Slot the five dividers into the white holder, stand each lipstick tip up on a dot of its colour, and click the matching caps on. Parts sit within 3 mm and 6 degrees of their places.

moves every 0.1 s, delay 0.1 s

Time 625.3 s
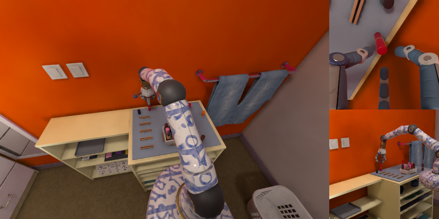C547 R466646412495598521483479596044t500470647i526515647m474515647e502561329

hold
R500505500t500503500i497499500m502498500
R500512500t500505500i495497500m504497500
R500516500t500505500m504497500
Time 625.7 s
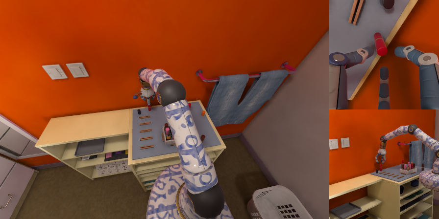C547 R466649412495598521483478596039t500473647i524514647m476514647e502561329

R500515500t500505500i495497500m505498500
R500512500t500505500i495497500m505498500
R500509500t500505500i495497500m505498500
R500505500t500505500i495497500m504497500
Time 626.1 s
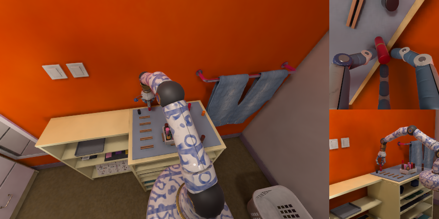C547 R466654412496598521483479596026t500479647i518510647m481511647e501563330

Rt500505500i495497500m504497500
Rt500505500i495497500m505497500
R501498499t500502499i497498498m503498498
R503490495t500506497i491495495m508495495
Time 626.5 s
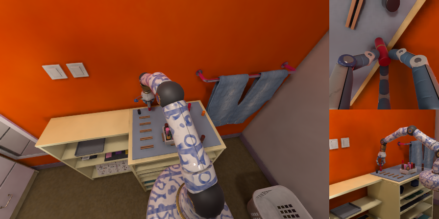C547 R466654412495598521483478596020t500482647i515509648m484509648e501563330

R507481490500501500500t500510495i486492492m514492492
R514473479500506500500t500512494i485492491m515492492
R521469469499512500500
R525469461499515500500
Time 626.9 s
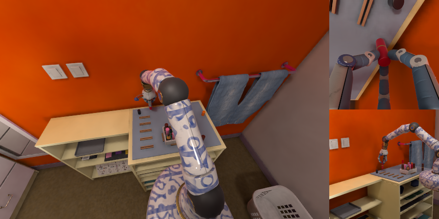C547 R471644404497598522491478597018t500483646i514508646m485509646e504552321

R528471458499516500500i486492492
R530474457498517500500
R532476456498518500500
R532479455498517500500
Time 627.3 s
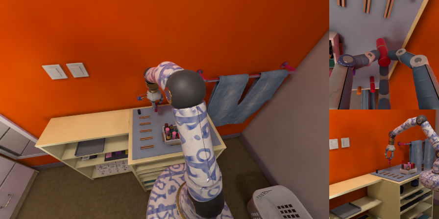C547 R482635389501598521511479597018t500483646i514508646m485509646e509541309

R532482455498517499500
R533484454498517499500
R532487454499517499500
R533491455499517500500
